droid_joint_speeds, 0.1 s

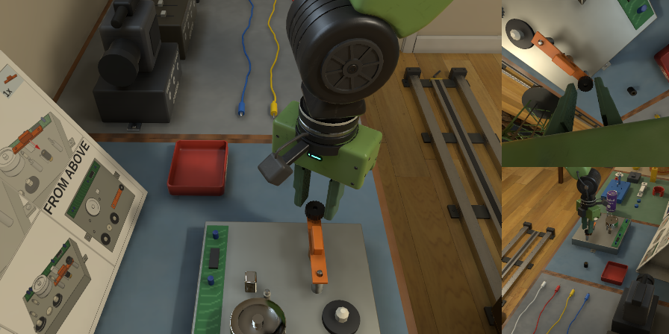R joints -8 34 110 0 36 129, 784 98 87, 0 0 -100, 86 -51 0, 31. Torso joints 531. Base. Camera 851 473 540, 3 -70 -71, -100 -3 -1

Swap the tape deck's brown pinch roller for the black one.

[0.00, 0.04, 0.01, 0.00, -0.04, 1.02, 0.70, 0.000, 0.000, 0.000, 0.00]
